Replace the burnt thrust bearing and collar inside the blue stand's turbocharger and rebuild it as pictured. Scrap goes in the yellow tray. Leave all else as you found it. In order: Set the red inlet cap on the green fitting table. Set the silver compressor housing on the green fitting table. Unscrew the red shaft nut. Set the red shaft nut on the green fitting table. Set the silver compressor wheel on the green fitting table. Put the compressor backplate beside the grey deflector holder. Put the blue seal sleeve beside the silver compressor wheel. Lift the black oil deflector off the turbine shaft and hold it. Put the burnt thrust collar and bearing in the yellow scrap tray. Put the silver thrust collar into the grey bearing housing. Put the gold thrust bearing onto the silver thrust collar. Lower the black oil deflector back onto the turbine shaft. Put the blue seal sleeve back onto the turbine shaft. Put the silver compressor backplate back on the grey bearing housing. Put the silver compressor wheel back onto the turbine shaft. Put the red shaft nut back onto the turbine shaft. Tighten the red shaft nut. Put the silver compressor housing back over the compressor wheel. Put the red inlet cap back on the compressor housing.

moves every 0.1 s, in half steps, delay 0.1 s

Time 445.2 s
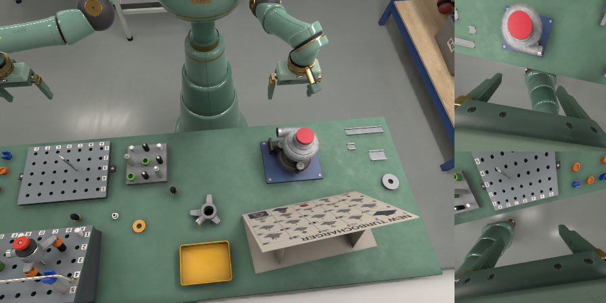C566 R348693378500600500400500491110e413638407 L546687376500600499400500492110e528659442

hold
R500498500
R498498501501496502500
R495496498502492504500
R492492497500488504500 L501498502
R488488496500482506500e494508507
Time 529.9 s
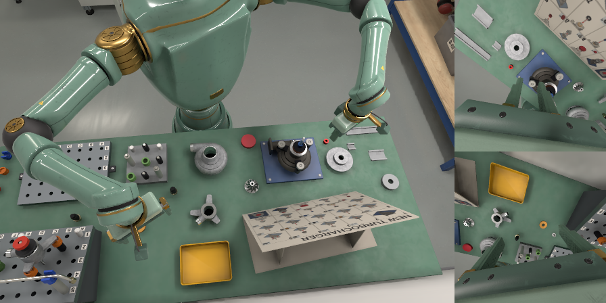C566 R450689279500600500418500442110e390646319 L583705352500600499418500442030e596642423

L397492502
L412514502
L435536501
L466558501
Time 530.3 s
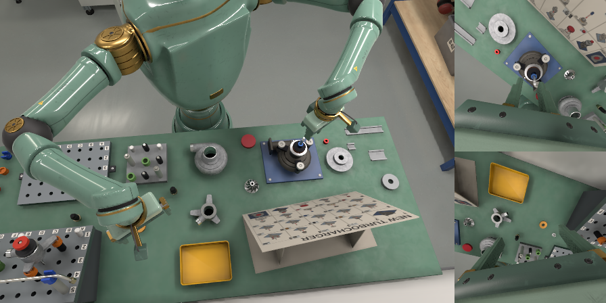C566 R449689279500600500418500442110e390646319 L564705352500600500418500442030e592638418

L488572503
L499570503500500500500
L498558501
L498538501
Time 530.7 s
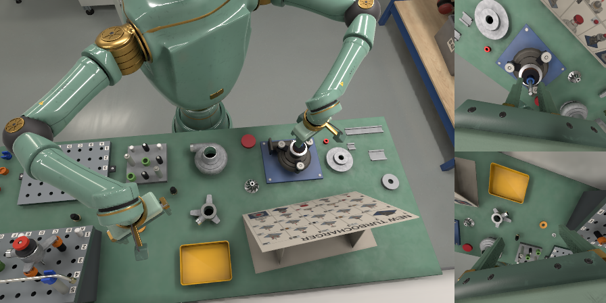C566 R450689279500600500418500442110e390646319 L561719352500600500419500442030e592646415

L501524502
L501512502
hold
hold
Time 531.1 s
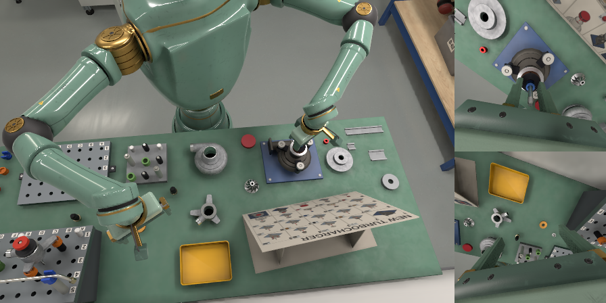C566 R450689279500600500418500442110e390646319 L561724352500600500418500442030e592649415

L500498500500500500477
hold
hold
hold
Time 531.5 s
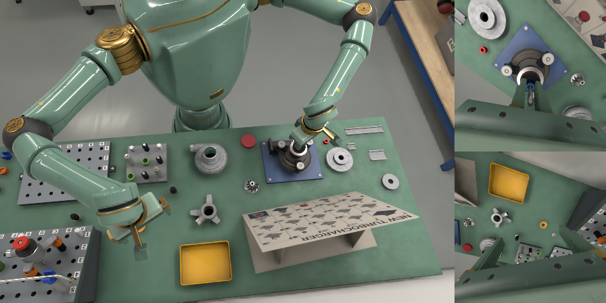C566 R450689279500600500418500442110e390646319 L561724352500600500418500442017e592649415

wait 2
L500476500
L500452500
L500430500
L499422503
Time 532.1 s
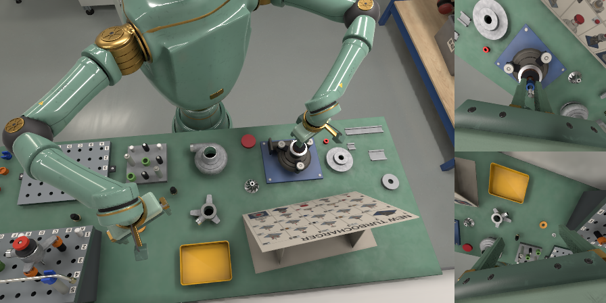C566 R450689279500600500418500442110e390646319 L561717352500600500419500442017e592647415

L499418503
L496420500
L474432495
L447450492
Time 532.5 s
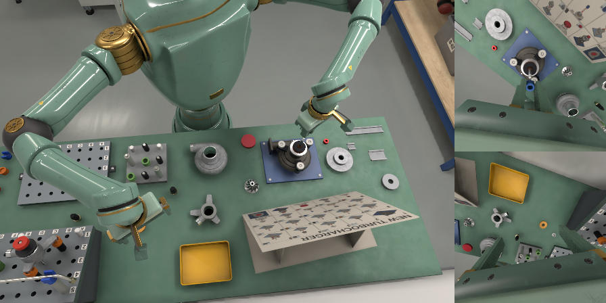C566 R450689279500600500418500442110e390646319 L560701352500600500419500442017e591636417

L417476489
L399502486
L395528487
L400548487
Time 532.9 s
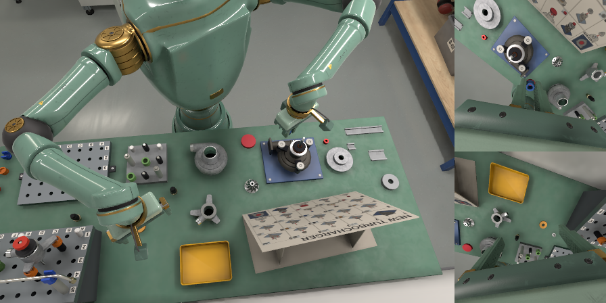C566 R449689279500600500418500442110e390646319 L542698349500600500419501442017e584631409

L414568490
L428584493
L446598494
L459606495
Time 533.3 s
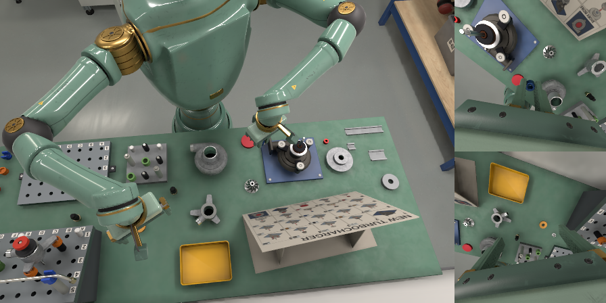C566 R449689279500600500418500442110e390646319 L524716347500600501418501442017e573640396

L471610497
L482612499
L491612499
L496608502
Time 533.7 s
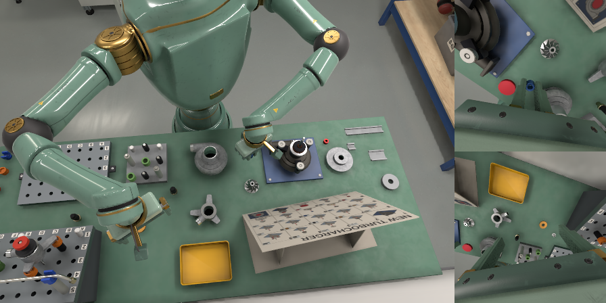C566 R449689279500600500418500442110e390646319 L519736346500600501418500442017e569652392

L498590501
L501570502
L503546501
L503530501
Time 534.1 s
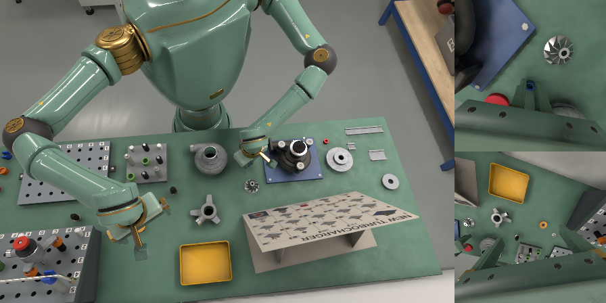C566 R449689279500600500418500442110e390646319 L519754346500600501418500442017e566665391

L501514502
hold
hold
L501500502500500500513
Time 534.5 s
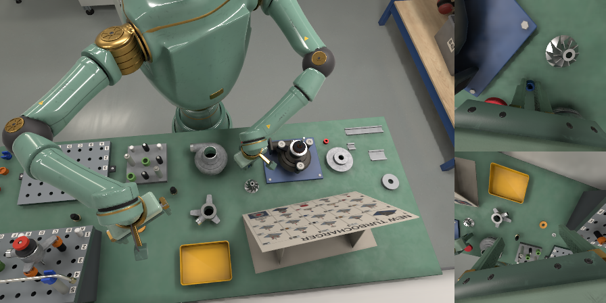C566 R449689279500600500418500442110e390646319 L519756346500600500418500442017e565668391

hold
hold
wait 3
L500476500
L500450500
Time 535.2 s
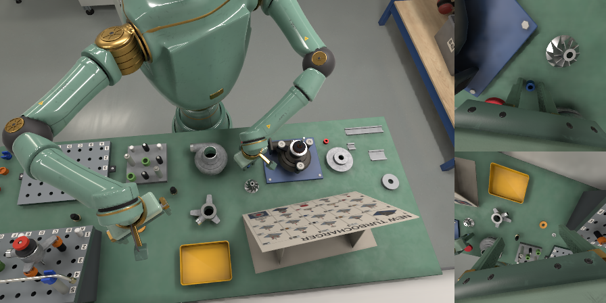C566 R449689279500600500418500442110e390646319 L519756346500600500418500442030e565668391

L503422501
L505402502
L512394502
L517394504
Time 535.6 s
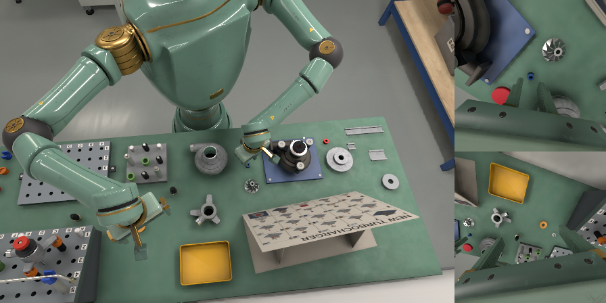C566 R450689279500600500418500442110e390646319 L519741346500600499418499442030e569657392

L526396505
L537400506502500499526
L552406506
L567414509
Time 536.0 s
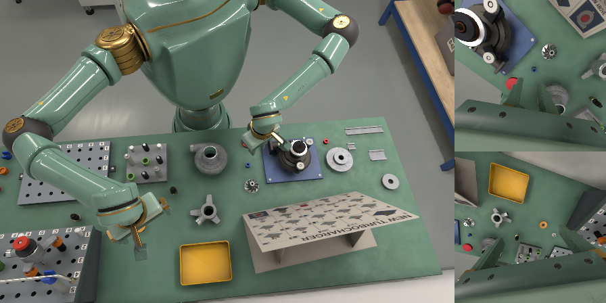C566 R449689279500600500418500442110e390646319 L525719347500600499418500442030e574642396

L581432512
L592450514
L601468514
L602486516
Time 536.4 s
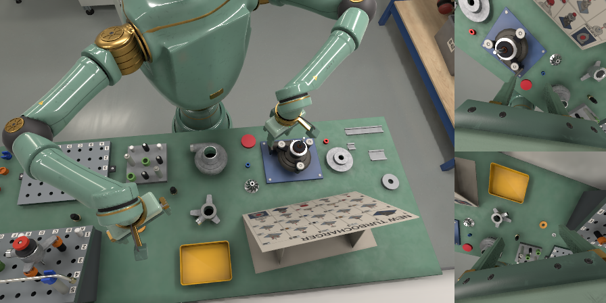C566 R449689279500600500418500442110e390646319 L541705349500600500418500442056e583634407

L586514514
L563538511500500500500
L535562505
L512578502
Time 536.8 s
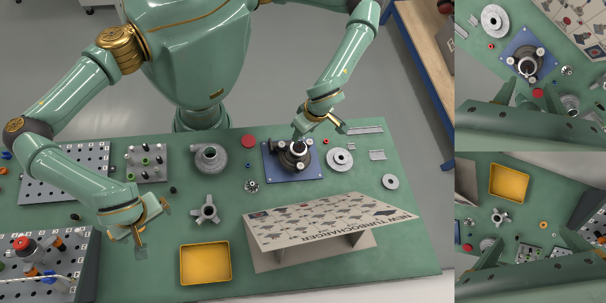C566 R450689279500600500418500442110e390646319 L559706352500600500418499442056e591638416

L500578500
L498566501
L499546503
L499528503
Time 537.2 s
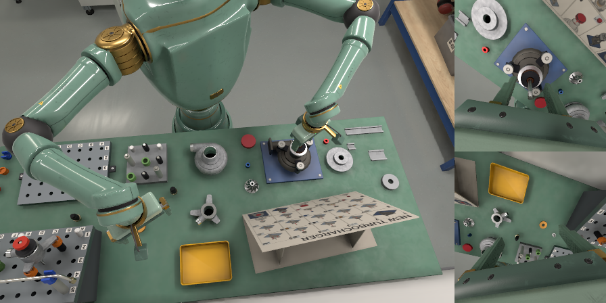C566 R450689279500600500418500442110e390646319 L561722352500600500418500442056e591647415

L498512501
hold
hold
L501498502500500500473
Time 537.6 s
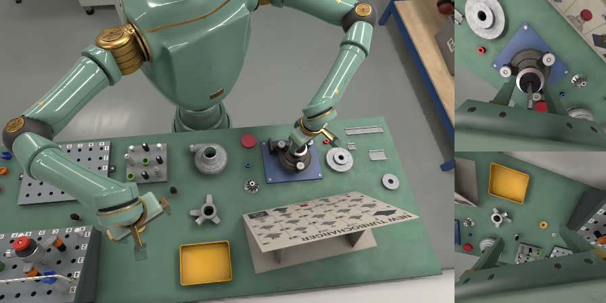C566 R450689279500600500418500442110e390646319 L561726352500600500418500442056e591650414

hold
hold
hold
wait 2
R519500514500500500460 L500474500
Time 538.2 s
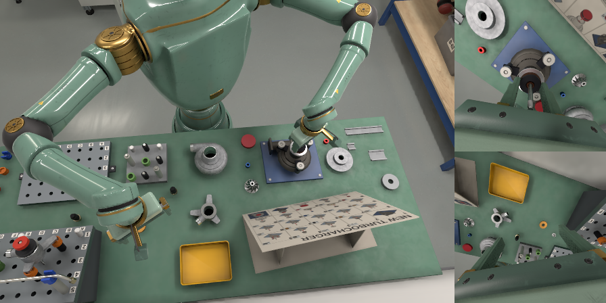C566 R450689279500600500418500442110e390646319 L561726352500600500418500442040e591650414

R542500528500500500460 L500448500
R568498543500500500460 L498428501
R583498554500500500460 L499418503
R592498559500500500460 L500412500
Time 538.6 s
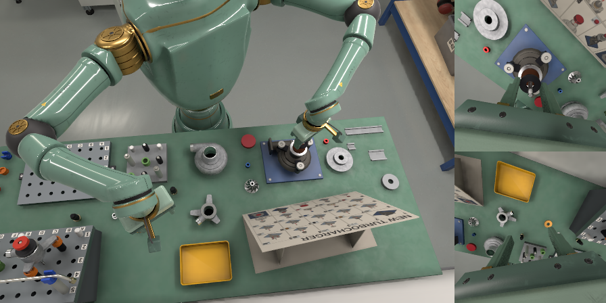C566 R458689285500600500418500442068e394645317 L561717352500600500419500442040e592644415

R592498561500500500490 L503412501
R592498561 L516420513
R592498561 L536428529
R592498561 L560448545
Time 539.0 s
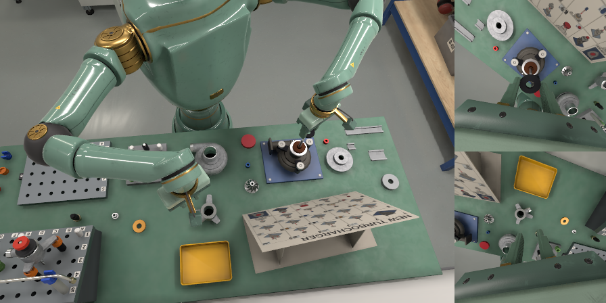C566 R477689297499600500418499442027e407642312 L562699353500600500418500442040e591634419

R592498561 L578470557
R592498559 L584488563
R592498561 L587496564
R592498559 L586500562
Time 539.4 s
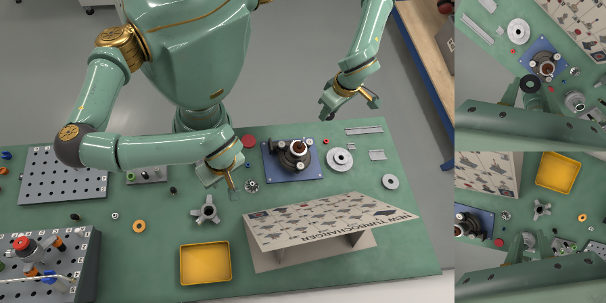C566 R497689310499600500418499442027e425638310 L577691364500600499418499442040e597631434

R592500559 L586500562
R592500559e594496517 L587500564
R592498561e594500524 L587500564
R592498561 L585504564
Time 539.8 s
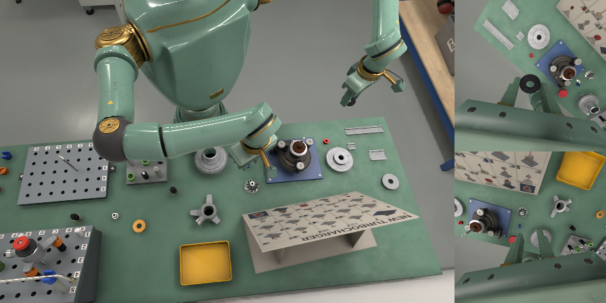C566 R516689323499600500418499442027e445636313 L596691377500600500418499442040e602635449

R590498560 L578508559
R589502558 L559520543
R594506559 L537528526
R591516558 L514520512
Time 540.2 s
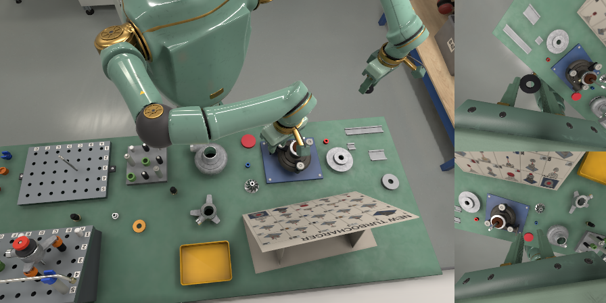C566 R536689336499600500418499442027e465635321 L612693388499600500418499442040e603639460

R586524555 L503506503
R579542550 L498498501
R568560543
R544564527
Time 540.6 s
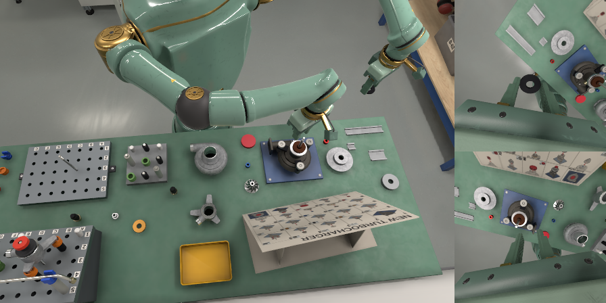C566 R555695348499600500418499442027e484639335 L614696390500600500418500442040e603641462

R522554511
R504532500
R499510498
hold
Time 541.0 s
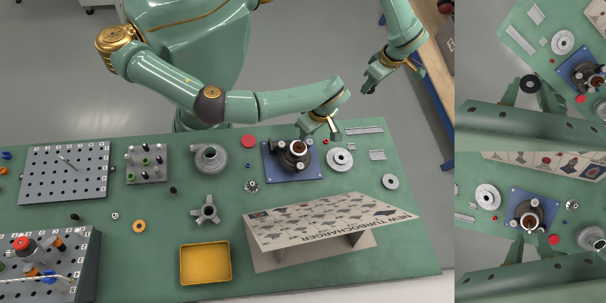C566 R561706352499600500418500442027e490647340 L614696390500600500418500442040e603641462

hold
R499516503
R498536505
R498552505
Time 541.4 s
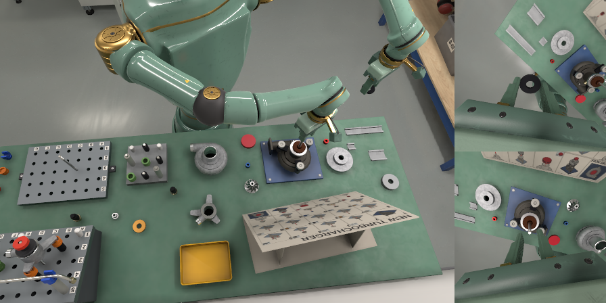C566 R561707352500600500418500442027e489648340 L614696390500600500419500442040e603641462

R499562503
R500566500
R500564500
R498548501
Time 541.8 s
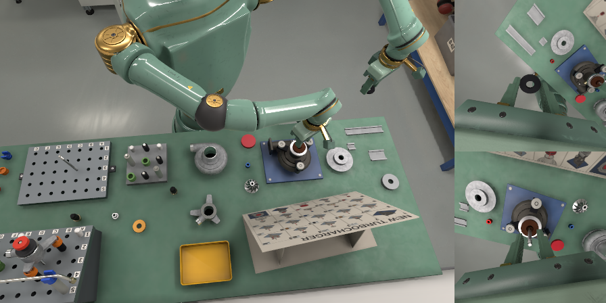C566 R561720353500600500418500442027e490655341 L614696390500600500418500442040e603641462

R498528501
R498512501
hold
hold
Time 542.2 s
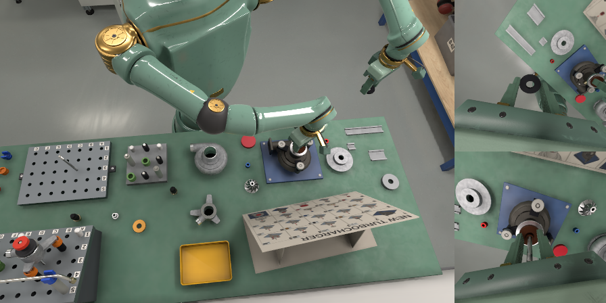C566 R561727353500600500418500442027e490660341 L614696390500600500418500442040e603641462

R500500500500500500473
hold
hold
hold
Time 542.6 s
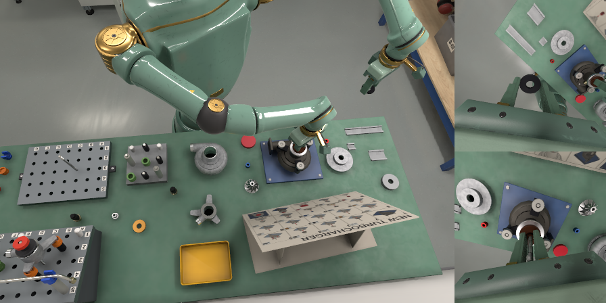C566 R561727353500600500418500442014e490660341 L614696390500600500419500442040e603641462

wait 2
R498484501
R498464501
R498442501
R498430501
